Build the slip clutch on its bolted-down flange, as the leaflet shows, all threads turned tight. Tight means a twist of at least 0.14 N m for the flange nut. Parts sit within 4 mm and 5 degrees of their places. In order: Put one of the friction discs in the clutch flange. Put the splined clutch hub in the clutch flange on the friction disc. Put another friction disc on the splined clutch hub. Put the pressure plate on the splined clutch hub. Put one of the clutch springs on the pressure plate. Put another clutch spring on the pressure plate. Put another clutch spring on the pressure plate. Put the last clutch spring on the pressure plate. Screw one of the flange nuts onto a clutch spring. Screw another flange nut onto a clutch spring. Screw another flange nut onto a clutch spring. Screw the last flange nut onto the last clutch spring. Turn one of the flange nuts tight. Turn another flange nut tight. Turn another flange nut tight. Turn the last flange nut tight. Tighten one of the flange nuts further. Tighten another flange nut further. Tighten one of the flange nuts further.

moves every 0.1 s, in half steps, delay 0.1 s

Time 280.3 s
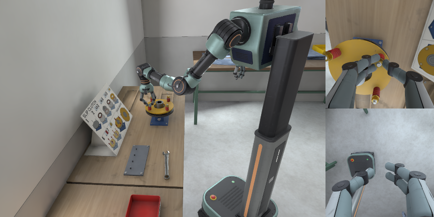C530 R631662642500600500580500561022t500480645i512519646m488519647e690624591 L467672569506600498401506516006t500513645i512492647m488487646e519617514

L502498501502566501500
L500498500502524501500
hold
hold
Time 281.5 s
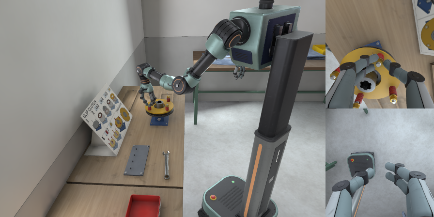C530 R631662642500600500580500561022t500480645i512519646m488519647e690623591 L466672570506600497410507543014t500517645i512489647m488482647e519617515

L501498494499390502500i500491499m500499500
L502498496499386502500i500498500
L502498496499386502500i500502500
L503498495500386500500m500501500
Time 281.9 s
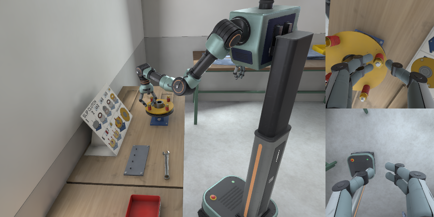C530 R631662642500600500580500561022t500480645i512519646m488519647e690623591 L466672569506600501405506468024t500520645i512478646m488480646e519618512

L505498496502386501500
L505498496501386503500
L506498496499388502500
L505498498500388500500
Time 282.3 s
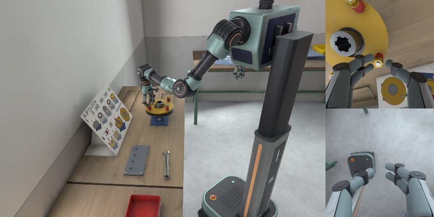C530 R631662642500600500580500561022t500480645i512519646m488519647e690623591 L467672569502600505460506408023t500520645i512481646m488480647e520619508

L504498500500386500500
L504498500499386502500
L504498502499386502500
L503498499500386500500
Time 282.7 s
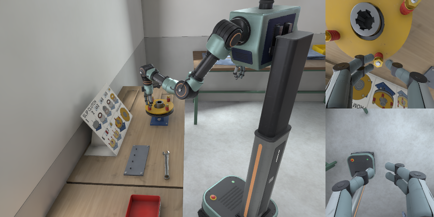C530 R631662642500600500580500561022t500480645i512519646m488519647e690623591 L467672569498600505541506409023t500520645i512481646m488480647e522621507

L502498501500386500500
L504498502499384502500
L504498502499380502500
L501498503499378502500
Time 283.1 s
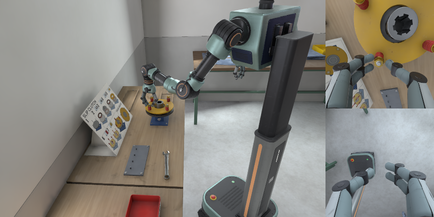C530 R631662642500600500580500561022t500480645i512519646m488519647e690623591 L468672569495600501595505469023t500520645i512481646m488480647e524621509

L499498502499380502500
L499498502499380502500
L500498500501380503500
L500498500501382503500
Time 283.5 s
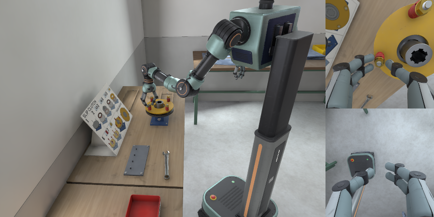C530 R631662642500600500580500561022t500480645i512519646m488519647e690623591 L467672570496600496584506554022t500520645i512481646m488480647e524620513

L498498499499382502500
L496496498500382500500
L498498499500398500500
L499498497499442502500
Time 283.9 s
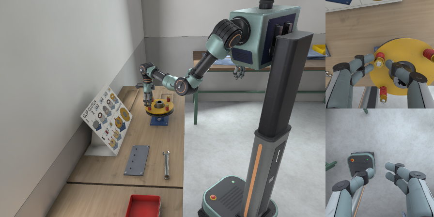C530 R631662642500600500580500561022t500480645i512519646m488519647e690623591 L467672570500600494514506599022t500520645i512481646m488480647e522619516

L501498498499482502500
L502498496500498500500
hold
L501498498
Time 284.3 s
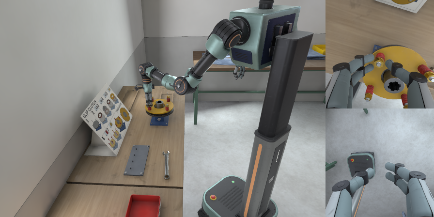C530 R631662642500600500580500561022t500480645i512519646m488519647e690623591 L467672570501600493488507599022t500520645i512481646m488480647e521618516

L501498498500498500500t500496500i500504500m500505500
L501498498500494500500
L501498498500492500500t500496500m500505500
L501498498502494501500t500496500i500504500m500505500
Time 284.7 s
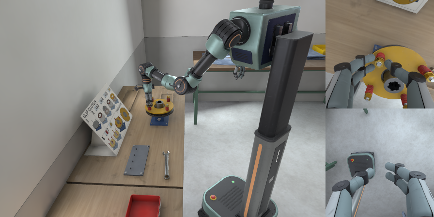C530 R631662642500600500580500561022t500480645i512519646m488519647e690623591 L467672570501600493486507599017t500517645i512483646m488483647e521618516

L502498496502500501500t500496500m500505500
L502498496500506500500t500498500i500504501m500501500
L501498498500512500500t500501500i500504501m500499500
L501500498500516500500i500504501
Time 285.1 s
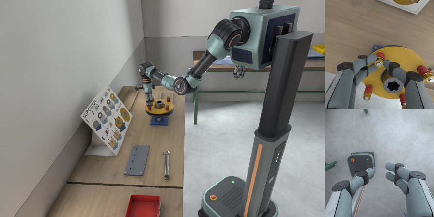C530 R631662642500600500580500561022t500480645i512519646m488519647e690623591 L467672570501600494486506599011t500515646i512487646m488487647e521618516

L502500496500528500500i500506500
L504498497500546500500t500493498i500504498m500506498
L505500498500568500500t500490496i500506496m500508497
L505500498501594498500t500493497i500503497m500506498
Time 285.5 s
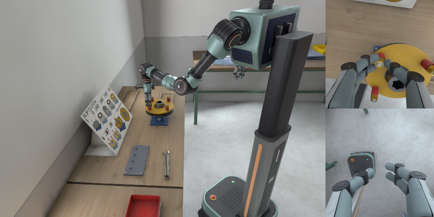C530 R631662642500600500580500561022t500480645i512519646m488519647e690623591 L467672570500600494507506600011t500516646i512491647m488486647e522619515

L506500496501610498500t500493497i500504498
L505498494501616498500m500506498
L505498494500618500500t500492497i500505498
L505500494500618500500t500491497i500506498m500507498
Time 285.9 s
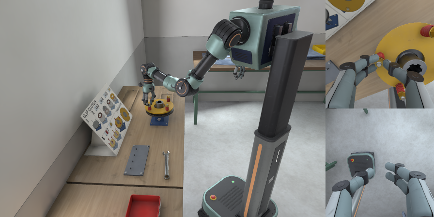C530 R631662642500600500580500561022t500480645i512519646m488519647e690623591 L467672570496600496573506568009t500514645i512490646m488487646e523620513

L504498493501616498500m500508497
L502498492499616497500t500490496i500507497m500509496
L502500492500616500500t500490496i500508497m500510496
L500500491501620498500t500489495i500509496m500511496
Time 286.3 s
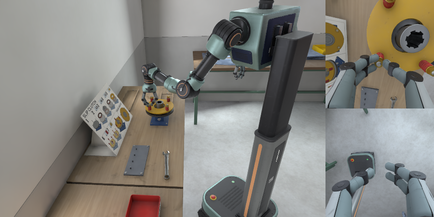C530 R631662642500600500580500561022t500480645i512519646m488519647e690623591 L468672570494600500599506490008t500514645i512490646m488487647e524621510

L500498491501618498500
L498498490500618500500t500487494i500510496m500512495
L497500492500618500500
L496498494498616499500t500486494i500511496m500514495
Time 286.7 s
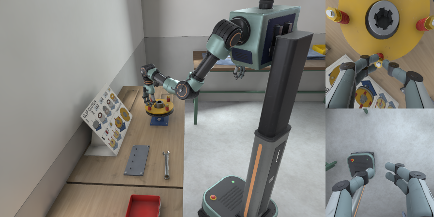C530 R631662642500600500580500561022t500480645i512519646m488519647e690623591 L468672569497600505557506418007t500513645i512490646m488487646e523621507

L496498494499614497500
L496500494501612498500t500485493i500512495m500515494
L496500495500612500500
L496500495500612500500
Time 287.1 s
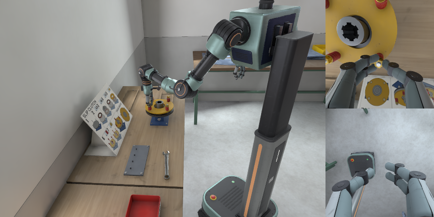C530 R631662642500600500580500561022t500480645i512519646m488519647e690623591 L467672569502600506477506403007t500513645i512491646m488487646e521619507

L496500498500614500500
L496500498500610500500
L496500498500610500500
L498500499500614500500
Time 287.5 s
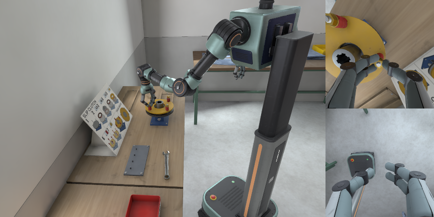C530 R631662642500600500580500561022t500480645i512519646m488519647e690623591 L467672569506600503413506451006t500513645i512491646m488487646e519618510

L498500499500616500500
L500500500500616500500
L500500500500610500500
L500500500500576500500
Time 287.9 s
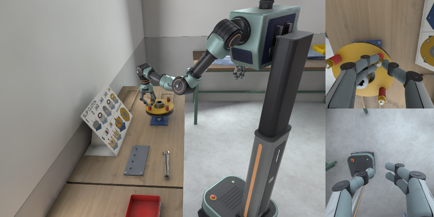C530 R631662642500600500580500561022t500480645i512519646m488519647e690623591 L467672570506600498405506532006t500513645i512491646m488487646e519617514

hold
L501498498500506500500
hold
Lt500487494i500509496m500512495
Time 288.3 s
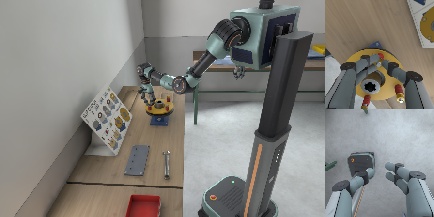C530 R631662642500600500580500561022t500480645i512519646m488519647e690623591 L467672570505600496421507561006t500513645i512491646m488487646e519617515

Lt500495498i500504498m500505498
L501498498502496501500t500501500i500499500m500499500
L501500498500494500500t500502500i500498500m500498500
L501500498500490500500t500503500i500497500m500497500
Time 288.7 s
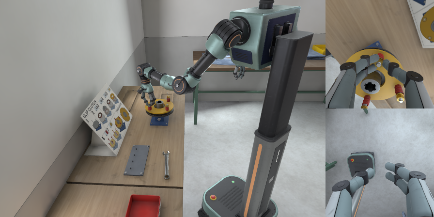C530 R631662642500600500580500561022t500480645i512519646m488519647e690623591 L467672570505600496420506560008t500514645i512491646m488486647e520617515

L501498498500476500500t500504500i500495500m500497500
L500498496500456500500t500506500i500491500m500496499
L500498496499426502500t500504500i500491500m500497500
L500498496499400502500i500495500
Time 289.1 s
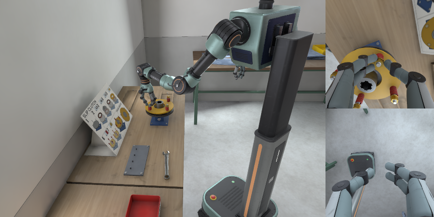C530 R631662642500600500580500561022t500480645i512519646m488519647e690623591 L466672570506600497411507545017t500518645i512486646m488482646e519617515

L503498495501388503500i500498501
L503498495502388501500
L503498495500386500500
L503498495500386500500
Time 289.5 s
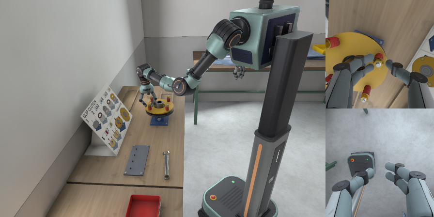C530 R631662642500600500580500561022t500480645i512519646m488519647e690623591 L466672569506600502404506471023t500520645i512480647m488481647e519618511

L504498497499386502500
L504498497499386502500
L505498498500388500500
L505498498500384500500
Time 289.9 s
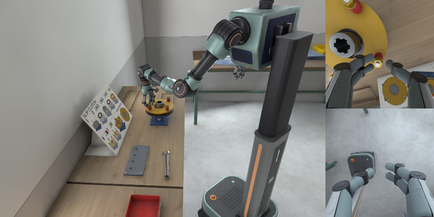C530 R631662642500600500580500561022t500480645i512519646m488519647e690623591 L467672569503600505457506410023t500520645i512481647m488481647e520619508

L505498498499386502500
L504498500499386502500
L504498502499384502500
L503498499500386500500
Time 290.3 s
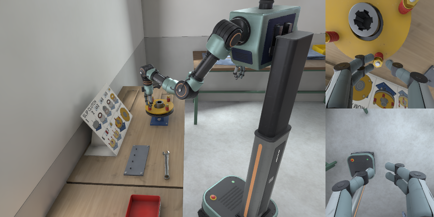C530 R631662642500600500580500561022t500480645i512519646m488519647e690623591 L467672569498600505539505408023t500520645i512481647m488481647e522621507

L504498502502384501500
L504498502499380502500
L502498501499380502500
L502498501499380502500
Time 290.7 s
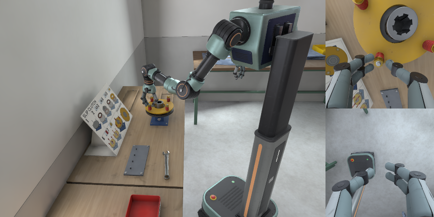C530 R631662642500600500580500561022t500480645i512519646m488519647e690623591 L468672569495600502595505468023t500520645i512481647m488481647e524621509

L501498503499384502500
L499498502499380502500
L498498499499380502500
L498498499501382503500
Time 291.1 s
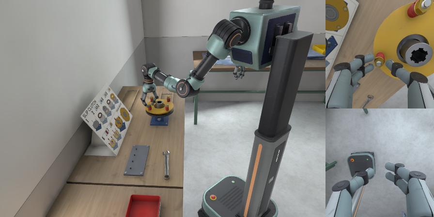C530 R631662642500600500580500561022t500480645i512519646m488519647e690623591 L468672570495600496585506553023t500520645i512481647m488481647e524620513

L498498499501380503500
L498498499500380500500
L498498499500398500500
L498498499499444502500
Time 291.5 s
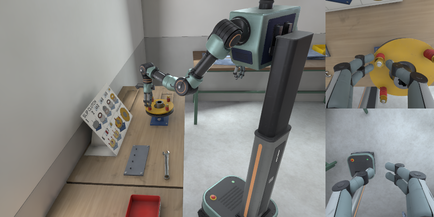C530 R631662642500600500580500561022t500480645i512519646m488519647e690623591 L467672570500600494514506599023t500520645i512481647m488481647e522619516

hold
hold
L504498497
hold
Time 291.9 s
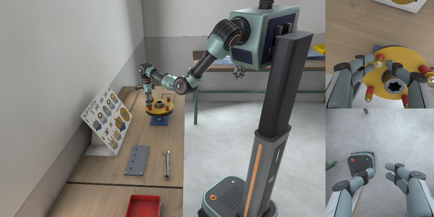C530 R631662642500600500580500561022t500480645i512519646m488519647e690623591 L467672570501600493489507599023t500520645i512481647m488481647e521618516

Lt500496501i500506500m500505500
hold
L503498499t500496500i500506500m500505500
Lt500494500i500506500m500505500
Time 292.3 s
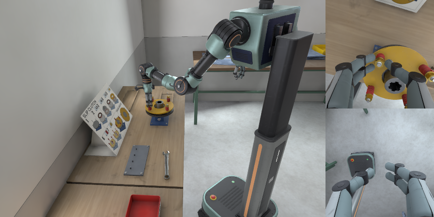C530 R631662642500600500580500561022t500480645i512519646m488519647e690623591 L467672570501600493489507599017t500518646i512484647m488484647e521618516

Lt500499500i500506500m500505500
Li500506500m500505500
Lt500496498i500503498m500502499
Lt500491497i500505497m500503498
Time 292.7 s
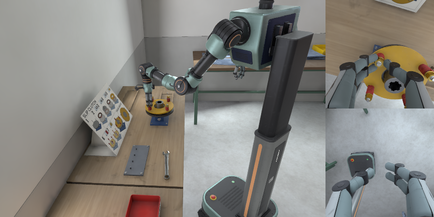C530 R631662642500600500580500561022t500480645i512519646m488519647e690623591 L467672570501600493489507599011t500517646i512489648m488488647e522618516

hold
Lm500503499
L502498496500502500500t500494498m500504499
L502498496500506500500t500494498i500506498m500505498
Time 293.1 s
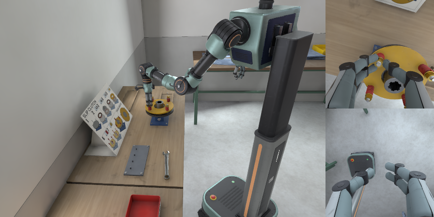C530 R631662642500600500580500561022t500480645i512519646m488519647e690623591 L467672570501600493489507599008t500514645i512489647m488488646e522618516

L502500496500512500500t500493497
L502500496500518500500
L502498496501528498500t500491496i500507497m500506498
L504498497501546498500t500490496i500508497
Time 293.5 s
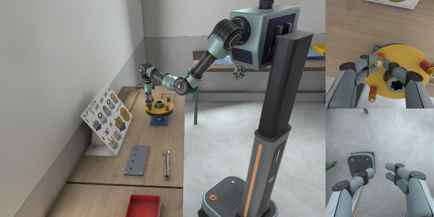C530 R631662642500600500580500561022t500480645i512519646m488519647e690623591 L467672570500600494500506600008t500514645i512489647m488489646e522619516

L504500497500568500500t500489496m500507498
L504500497500590500500t500488495i500509496m500507497
L505498496501606498500i500510496m500508497
L505500496501612498500t500487495m500509497
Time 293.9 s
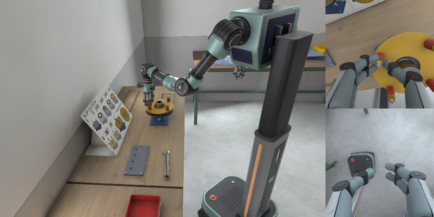C530 R631662642500600500580500561022t500480645i512519646m488519647e690623591 L467672570497600494552506585007t500513645i512490646m488489646e523620515

L505500496501612498500t500486494i500511495m500509496
L504500493501610498500i500512495m500510496
L504500493501614498500t500485493i500513495
L504500493501614498500t500484493m500511495
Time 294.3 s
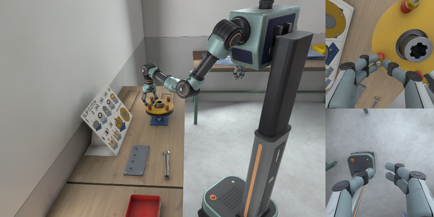C530 R631662642500600500580500561022t500480645i512519646m488519647e690623591 L468672570494600499598506520007t500513645i512489646m488489646e524621512

L502500492501614498500t500484492i500514494m500512495
L501500494501612498500t500483492i500516493
L501500494501612498500
L499500493498614499500
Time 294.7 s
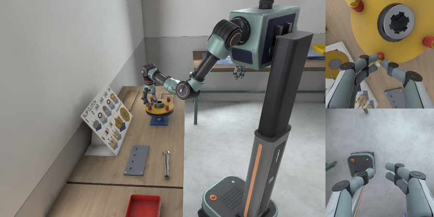C530 R631662642500600500580500561022t500480645i512519646m488519647e690623591 L468672569495600504582506442006t500512645i512489647m488489646e524621508

L498500495498614499500
L498500495499612497500
L498500495499614497500
L498500495501614498500
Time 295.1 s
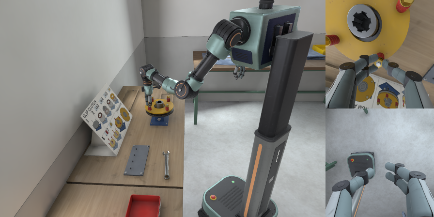C530 R631662642500600500580500561022t500480645i512519646m488519647e690623591 L467672569499600506513506401006t500512645i512489647m488489646e522620507

L499500497501614498500
L499500497498612499500
L499500497498612499500
L499500497500614500500
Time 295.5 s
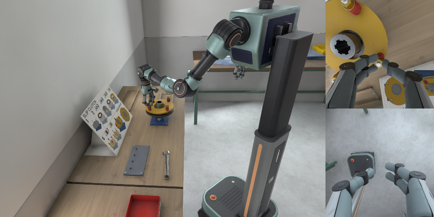C530 R631662642500600500580500561022t500480645i512519646m488519647e690623591 L467672569504600505436506423006t500512645i512489647m488489646e520619508

L501500498500602500500
L502500496500574500500
L502500496500548500500
hold
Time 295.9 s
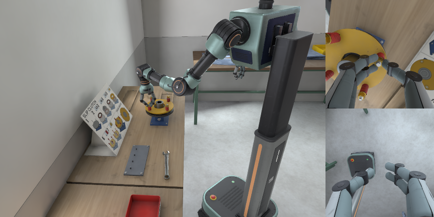C530 R631662642500600500580500561022t500480645i512519646m488519647e690623591 L467672570507600502403507477006t500512645i512489647m488489646e519618511

L502500496497506501500
hold
hold
hold
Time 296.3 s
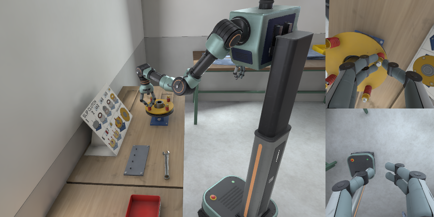C530 R631662642500600500580500561022t500480645i512519646m488519647e690623591 L467672570507600501402507483006t500512645i512489647m488489646e519618512

hold
L503500495500502500500t500490496i500510496m500508497
Lt500498499i500502499m500501499
L503498495t500501500i500499500m500499500
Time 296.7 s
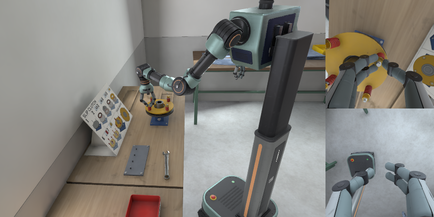C530 R631662642500600500580500561022t500480645i512519646m488519647e690623591 L467672570507600501402507484006t500513645i512489647m488489646e519618512

L502496496499498502500t500502500i500497500m500497500
L502488496t500503500i500496500m500496500
L502480496500494500500t500506500i500492500m500493500
L500476496500470500500t500510500i500490500m500490500
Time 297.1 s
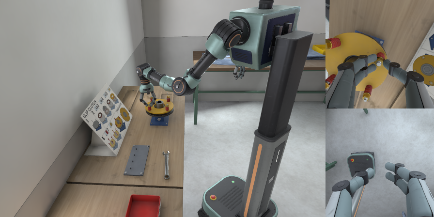C530 R631662642500600500580500561022t500480645i512519646m488519647e690623591 L467671569506600500402506483013t500516645i512486647m488485646e519618512

L501478498497444501500t500507500i500493500m500492500
L505480503494424499500m500496500
L511482510493410501500
L520486517492398503500
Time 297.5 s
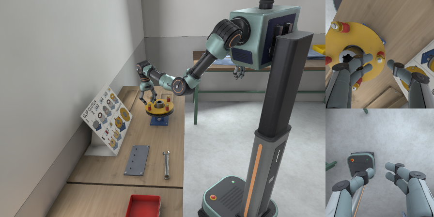C530 R631662641500600500580500561022t500480645i512519646m488519647e690623591 L467667570506600500418506442029t500524645i512478647m488477646e518617512

L531494523492392503500
L536498525492388503500
L536498525492390503500
L535498527494386504500
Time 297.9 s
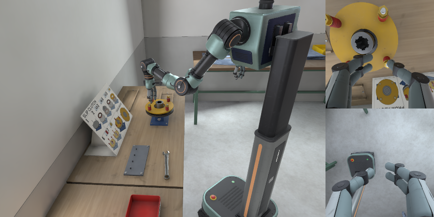C530 R631662642500600500580500561022t500480645i512519646m488519647e690623591 L473666575505600499483500401029t500524645i512478647m488477646e522619515

L534498526494388504500
L534498526494386504500
L534498526493388505500
L535498525493390505500
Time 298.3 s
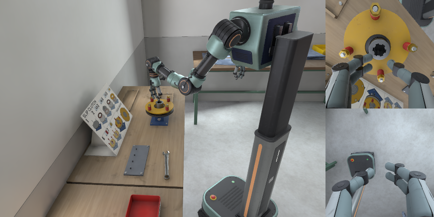C530 R631662642500600500580500561022t500480645i512519646m488519647e690623591 L480666581504600498561496421029t500524645i512478647m488477646e528621521

L536498525495388506500
L535498527495386506500
L534500526495384506500
L534498526496384507500
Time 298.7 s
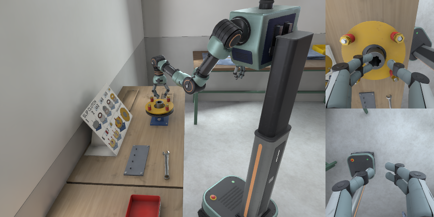C530 R631662642500600500580500561022t500480645i512519646m488519647e690623591 L488666587503600496600497492029t500524645i512478647m488477646e534622526

L535498525496388507500
L535498525496388507500
L536498525495386509500
L531502523495392509500
